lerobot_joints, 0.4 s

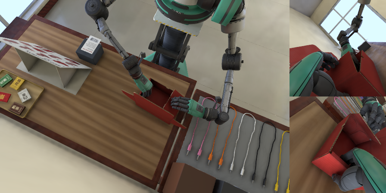R joints 70 39 -82 101 73 -49 -26, 475 -13 33, 17 -6 -98, 13 99 -4, 3, tips 16 39 122, 22 57 124, 4 58 124, -12 58 121, -28 58 109. L joints 27 30 -5 73 116 -90 -93, 493 191 96, 13 -74 -66, 3 66 -75, 77, tips 14 0 124, 21 -93 125, 4 -91 125, -13 -92 121, -28 -93 108. Torso joints 244. Base. Camera 822 120 975, -32 -11 -94, -42 91 3
{"right_j1.pos": 69.8, "right_j2.pos": 38.7, "right_j3.pos": -82.1, "right_j4.pos": 101.0, "right_j5.pos": 72.9, "right_j6.pos": -49.0, "right_j7.pos": -26.3, "right_grip.pos": 3, "right_thumb_x.pos": 16.3, "right_thumb_y.pos": 38.9, "right_thumb_z.pos": 122.5, "right_index_x.pos": 22.4, "right_index_y.pos": 56.7, "right_index_z.pos": 124.0, "right_middle_x.pos": 3.9, "right_middle_y.pos": 57.5, "right_middle_z.pos": 123.9, "right_ring_x.pos": -12.1, "right_ring_y.pos": 58.1, "right_ring_z.pos": 120.8, "right_little_x.pos": -27.9, "right_little_y.pos": 57.8, "right_little_z.pos": 108.6, "left_j1.pos": 27.2, "left_j2.pos": 30.4, "left_j3.pos": -4.9, "left_j4.pos": 73.4, "left_j5.pos": 116.0, "left_j6.pos": -89.7, "left_j7.pos": -93.1, "left_grip.pos": 80, "left_thumb_x.pos": 14.3, "left_thumb_y.pos": -0.1, "left_thumb_z.pos": 124.2, "left_index_x.pos": 20.8, "left_index_y.pos": -93.2, "left_index_z.pos": 125.4, "left_middle_x.pos": 4.1, "left_middle_y.pos": -91.4, "left_middle_z.pos": 125.5, "left_ring_x.pos": -12.7, "left_ring_y.pos": -91.7, "left_ring_z.pos": 121.4, "left_little_x.pos": -27.7, "left_little_y.pos": -92.6, "left_little_z.pos": 107.9, "t1.pos": 243.5, "forward.pos": 0.0, "left.pos": 0.0, "turn_left.pos": 0.0}

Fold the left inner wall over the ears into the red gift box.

{"right_j1.pos": 69.4, "right_j2.pos": 38.3, "right_j3.pos": -82.5, "right_j4.pos": 100.3, "right_j5.pos": 72.8, "right_j6.pos": -48.8, "right_j7.pos": -26.5, "right_grip.pos": 0, "right_thumb_x.pos": 20.5, "right_thumb_y.pos": 74.3, "right_thumb_z.pos": 102.2, "right_index_x.pos": 19.8, "right_index_y.pos": 39.7, "right_index_z.pos": 116.4, "right_middle_x.pos": 4.4, "right_middle_y.pos": 49.2, "right_middle_z.pos": 120.3, "right_ring_x.pos": -11.8, "right_ring_y.pos": 55.0, "right_ring_z.pos": 119.8, "right_little_x.pos": -27.6, "right_little_y.pos": 56.5, "right_little_z.pos": 108.2, "left_j1.pos": 28.7, "left_j2.pos": 33.2, "left_j3.pos": -9.0, "left_j4.pos": 75.3, "left_j5.pos": 111.6, "left_j6.pos": -87.4, "left_j7.pos": -92.7, "left_grip.pos": 72, "left_thumb_x.pos": 15.3, "left_thumb_y.pos": -0.3, "left_thumb_z.pos": 124.4, "left_index_x.pos": 20.8, "left_index_y.pos": -85.4, "left_index_z.pos": 125.4, "left_middle_x.pos": 4.1, "left_middle_y.pos": -83.5, "left_middle_z.pos": 125.5, "left_ring_x.pos": -12.6, "left_ring_y.pos": -83.0, "left_ring_z.pos": 121.4, "left_little_x.pos": -27.8, "left_little_y.pos": -82.3, "left_little_z.pos": 109.4, "t1.pos": 242.5, "forward.pos": 0.0, "left.pos": -0.1, "turn_left.pos": 0.0}
